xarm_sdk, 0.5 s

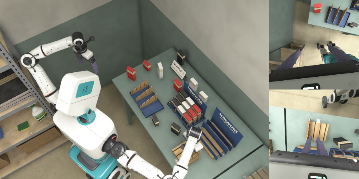R 369 -506 134, 0 0 -100, 35 94 0, 22. L 347 270 412, 0 0 -100, 0 -100 0, 128. Base. Camera -188 -675 1716, 37 39 -84, 62 -78 -8
right.set_servo_cartesian([369.2, -506.4, 134.3, 179.7, 0.0, 159.4])
right.set_gripper_position(148)
left.set_servo_cartesian([347.0, 269.6, 412.4, 179.9, 0.0, 0.0])
left.set_gripper_position(850)
base.move(0.0, 0.0, 0.0)

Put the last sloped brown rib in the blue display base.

right.set_servo_cartesian([356.3, -540.7, 133.4, 180.1, -0.3, 159.9])
left.set_servo_cartesian([347.1, 269.6, 412.4, 180.0, 0.0, 0.0])
